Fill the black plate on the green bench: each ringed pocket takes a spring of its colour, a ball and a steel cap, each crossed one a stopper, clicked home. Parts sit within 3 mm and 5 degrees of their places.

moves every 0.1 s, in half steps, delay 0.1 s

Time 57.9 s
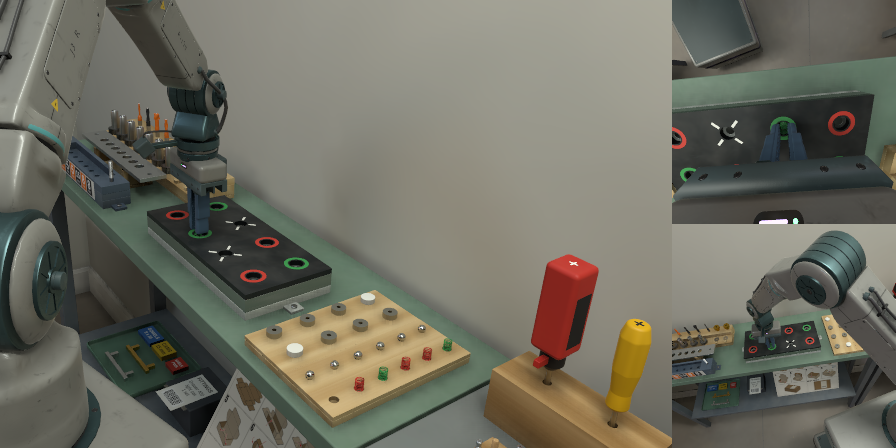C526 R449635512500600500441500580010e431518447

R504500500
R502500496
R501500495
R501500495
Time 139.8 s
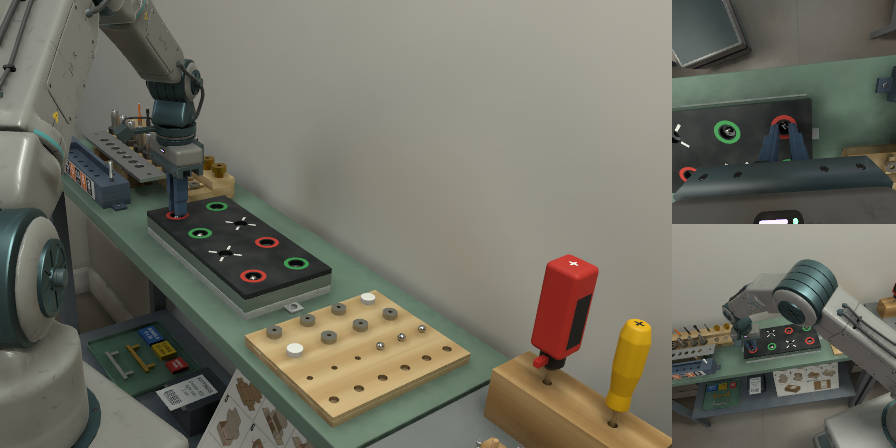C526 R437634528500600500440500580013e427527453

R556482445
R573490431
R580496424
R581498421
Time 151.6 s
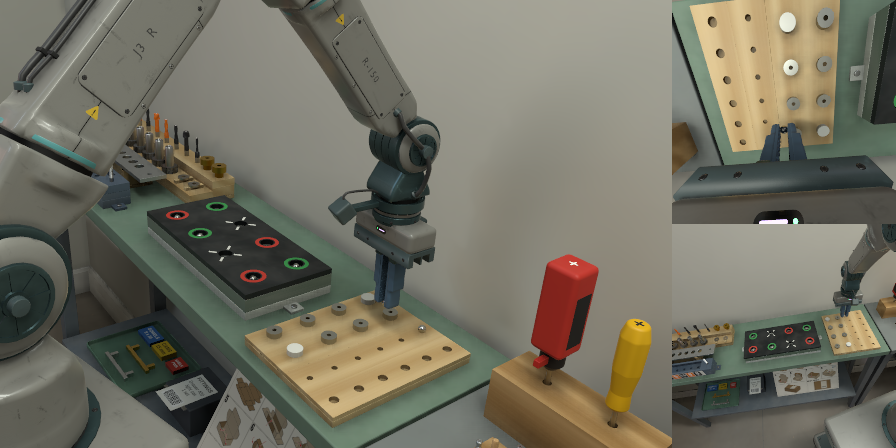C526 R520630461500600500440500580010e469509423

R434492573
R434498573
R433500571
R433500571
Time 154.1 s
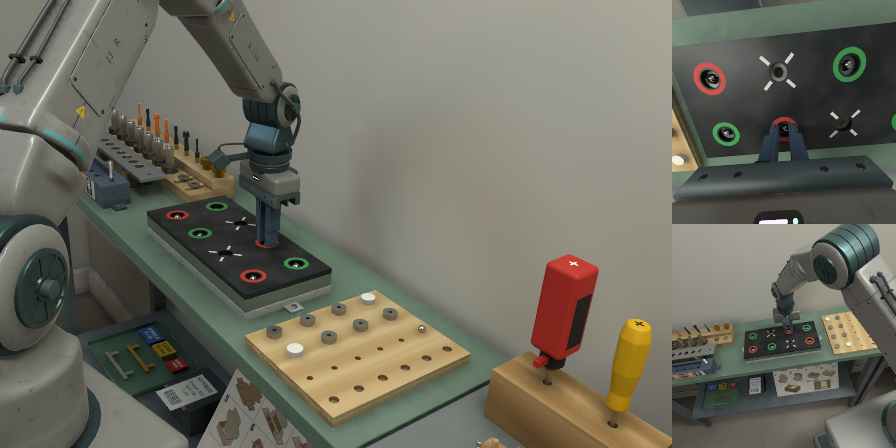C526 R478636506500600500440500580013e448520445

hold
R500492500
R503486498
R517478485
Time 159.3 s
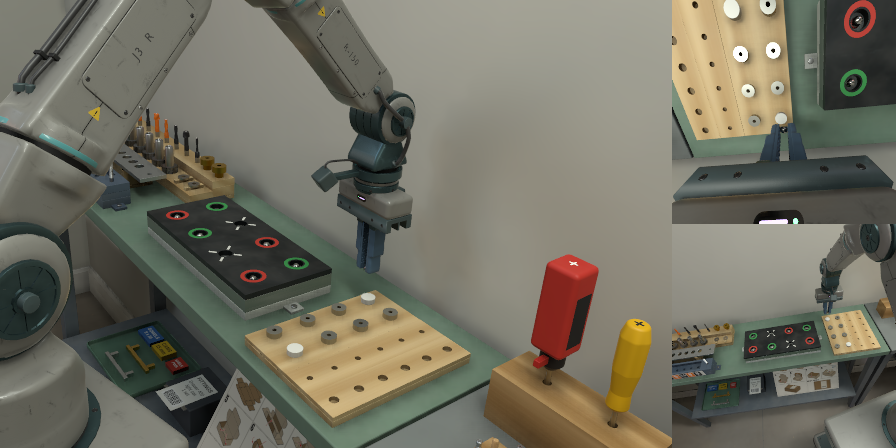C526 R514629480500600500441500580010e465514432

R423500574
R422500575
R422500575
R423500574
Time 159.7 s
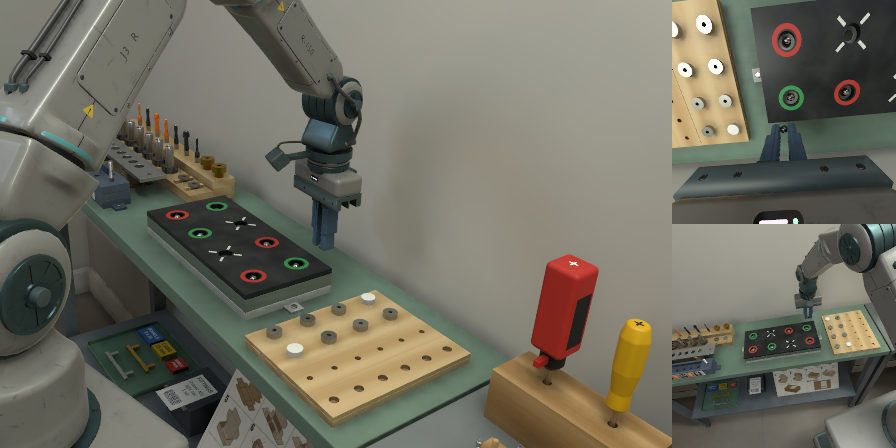C526 R497629497500600500441500580010e456516439

R423500574
R422500575
R422500575
R424500576
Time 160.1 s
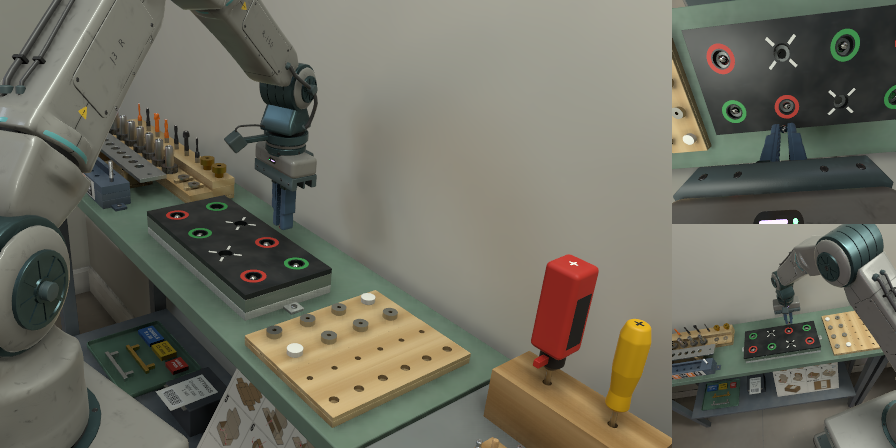C526 R480629513500600500441500580010e448521446

R424500576
R422500575
R422500573
R427500569
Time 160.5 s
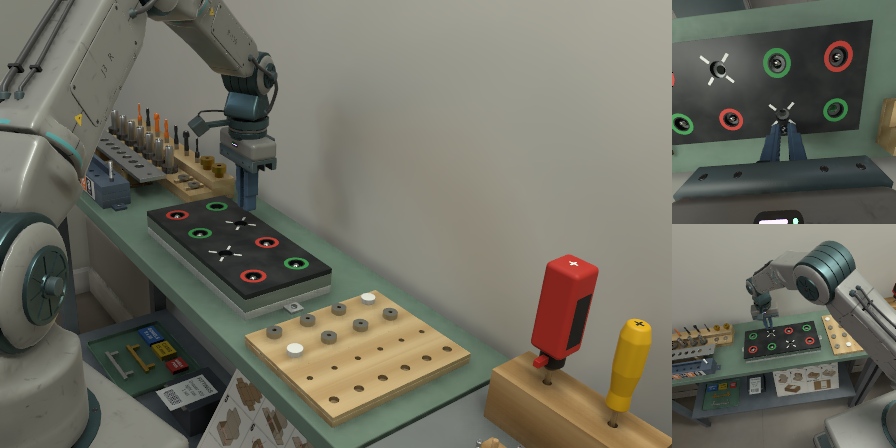C526 R463629529500600500441500580010e440530454

R440502559
R453506547
R473514528
R485520514
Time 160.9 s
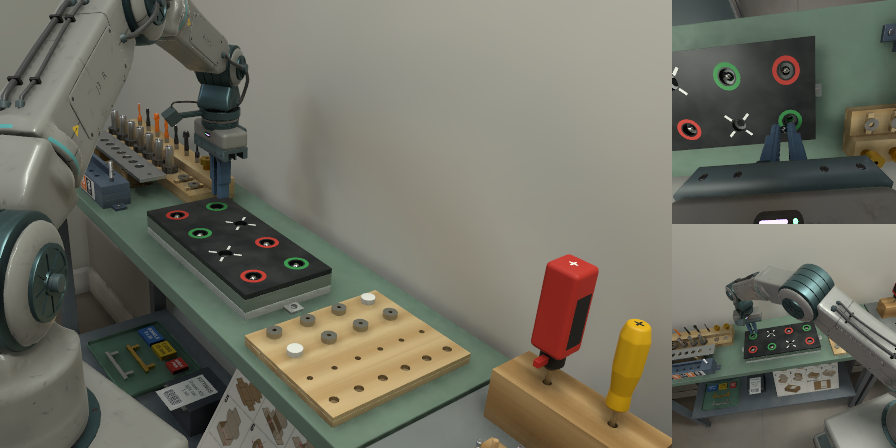C526 R452631540500600500441500580010e436538460

R496522505
R500522500
R502518499
R502510499
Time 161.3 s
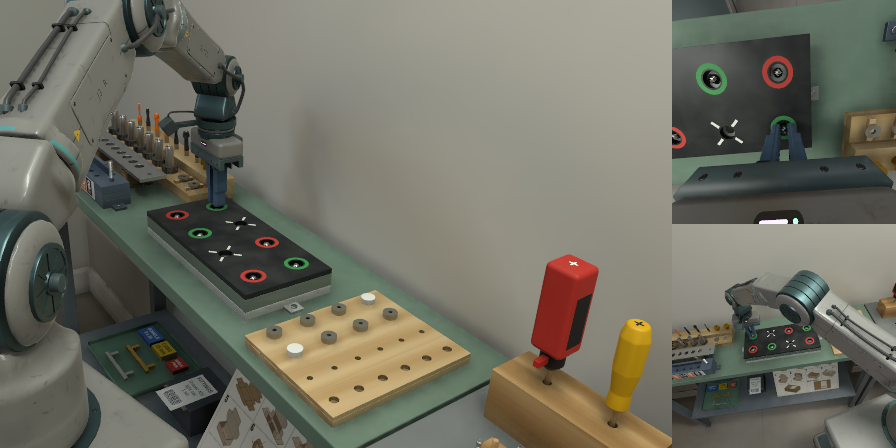C526 R452636540500600500441500580010e436541461

hold
hold
hold
R500500500500500500510
R500500500500500500503
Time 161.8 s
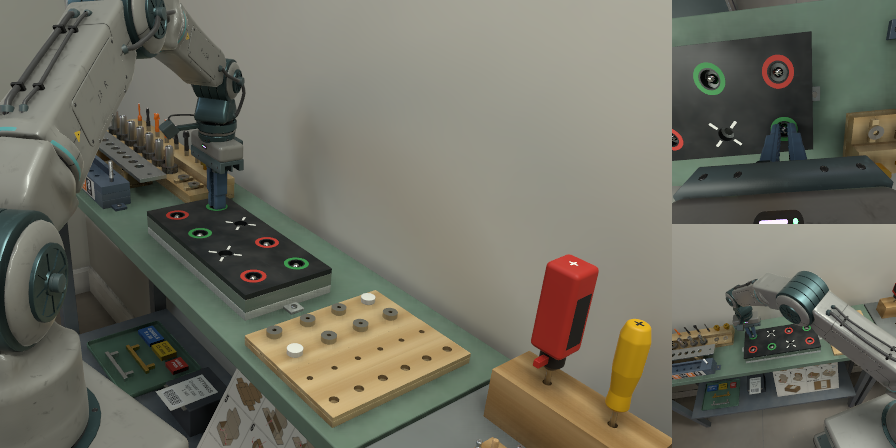C526 R452636540500600500441500580011e436541461

hold
hold
hold
hold
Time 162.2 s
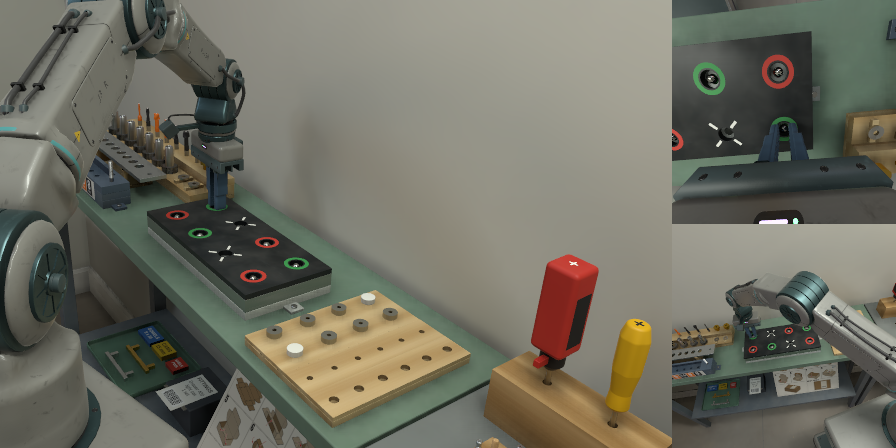C526 R452636540500600500441500580013e436541461

R500492500
R501484495
R511476475
R519474451500500500523
R529480424
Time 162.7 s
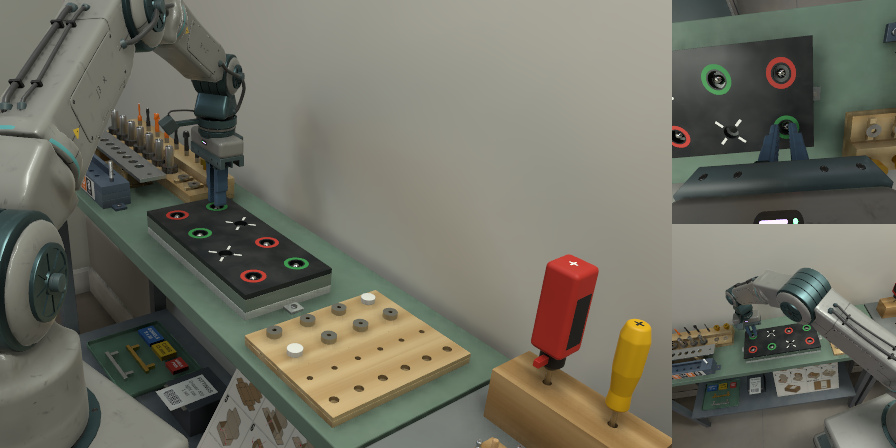C526 R453633537500600500441500580015e436534457

R535490404e503424451
R539496395
R539498395
R541500394
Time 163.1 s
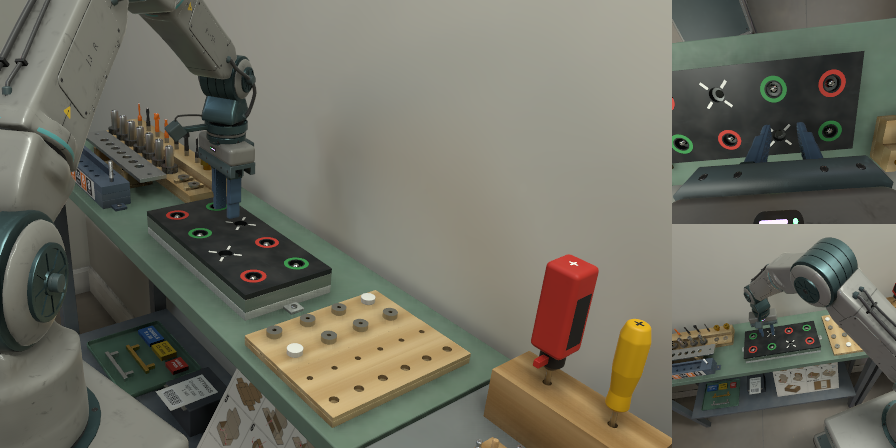C526 R461630516500600501440499580036e438518446

R541500394
R539500395
R539500395
R539502395
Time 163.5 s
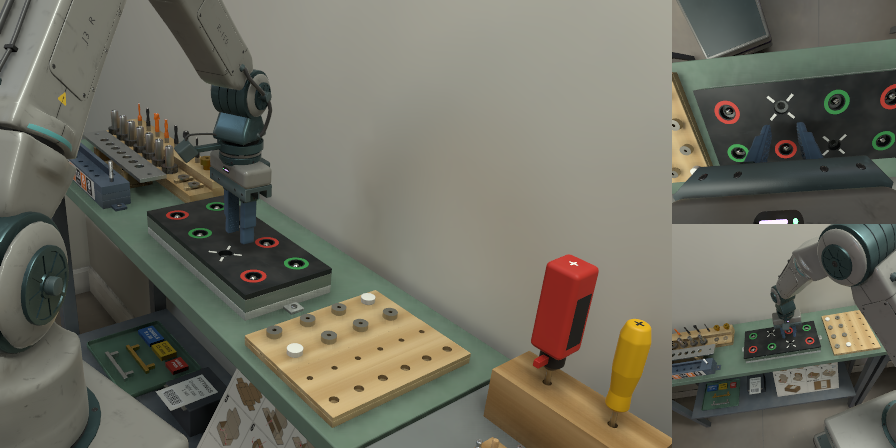C526 R469630493500600501440499580036e443508435

R539500395
R539500395
R540500396
R538504400
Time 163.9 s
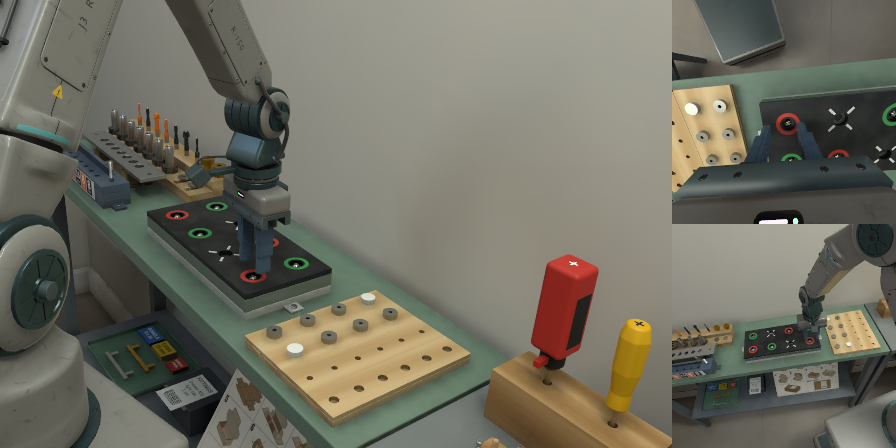C526 R478630470500600501440500580036e448501423

R535506407
R528512427
R520518448
R511522472
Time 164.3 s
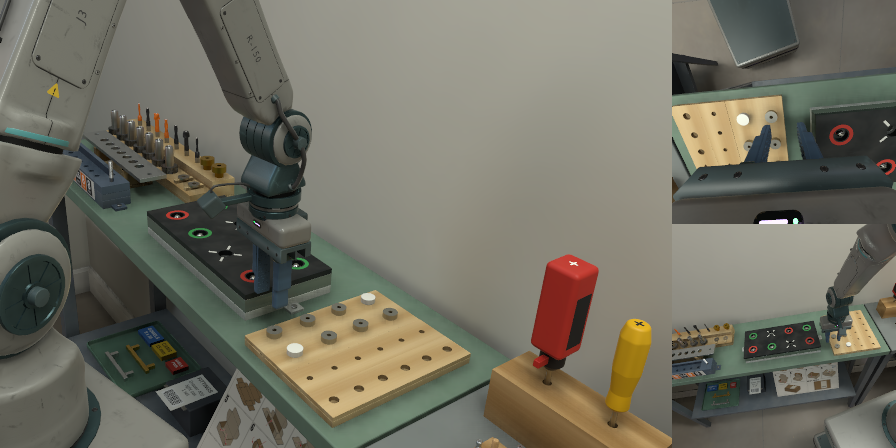C526 R485632452500600500440500580036e453499417

R504520488
R501514497
R500508500
hold
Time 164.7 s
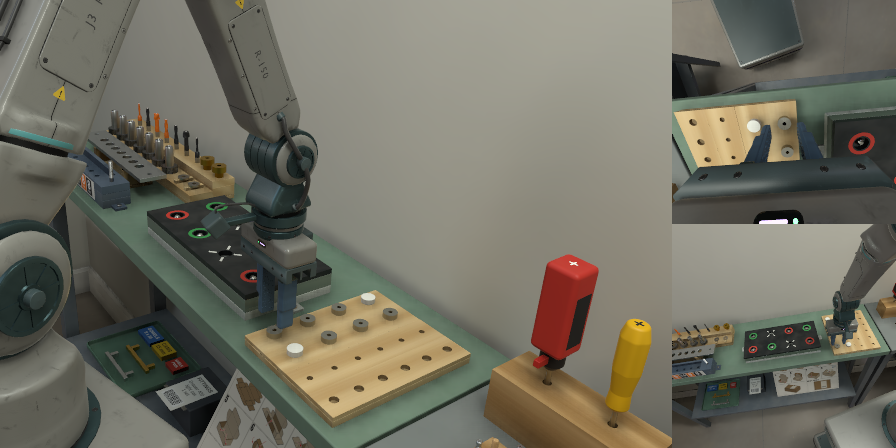C526 R486636449500600500440500580036e455500419

hold
hold
R500508500
R500518500
R500522500
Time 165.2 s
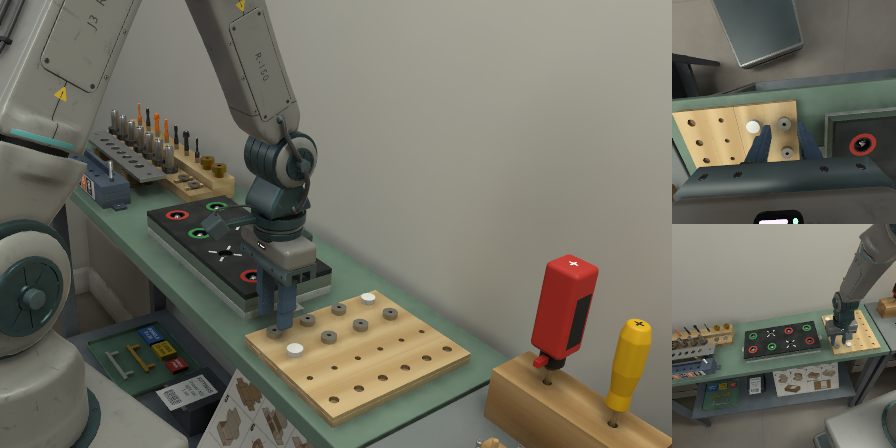C526 R486637449500600500440500580036e456501420

R500520500
R500514500
R500508500
R501504502
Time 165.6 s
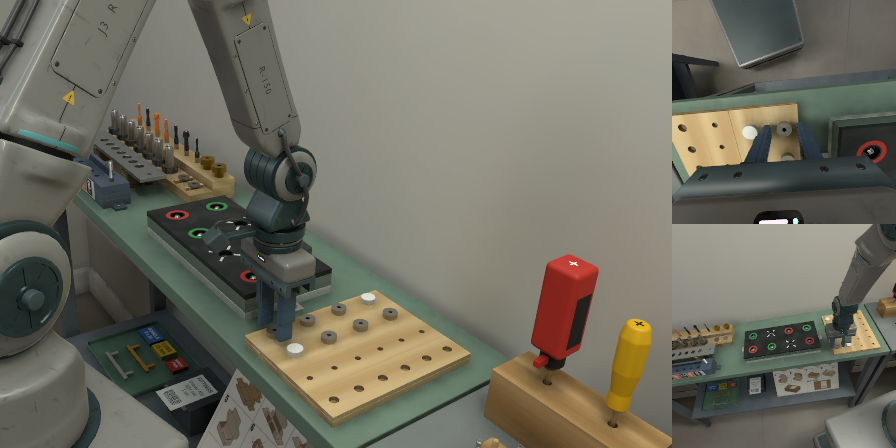C526 R486641449500600500440500580036e458503422

hold
R500500500
R499500498500500500476
hold
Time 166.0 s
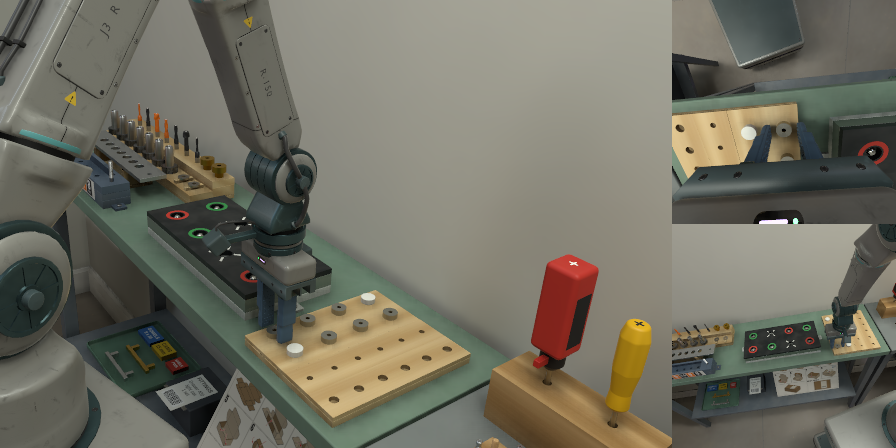C526 R486642449500600500440500580035e458503422

hold
hold
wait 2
R500488500
R499476505
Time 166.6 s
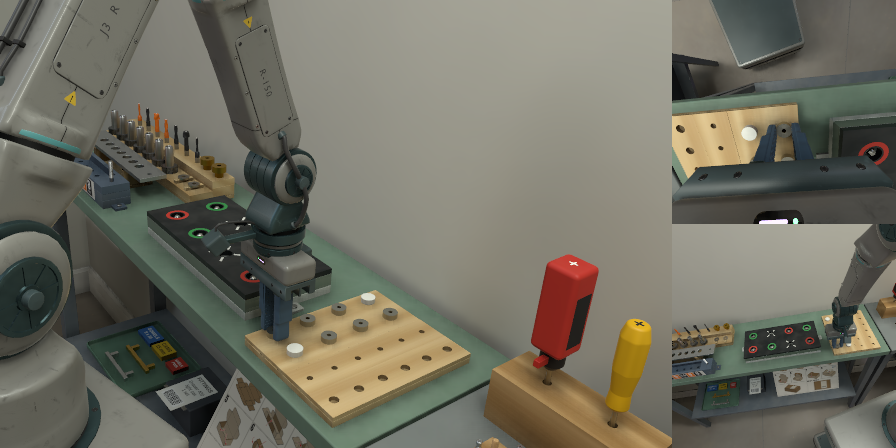C526 R486641449500600500440500580021e457503421

R492464519
R486456539
R476456561
R470464579
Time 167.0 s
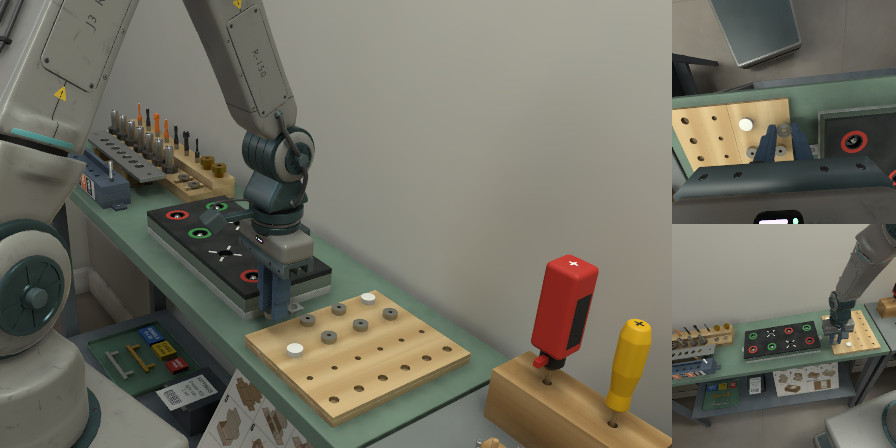C526 R484633455500600500440500580021e451500420

R469480584
R471494580
R477504563
R485510544
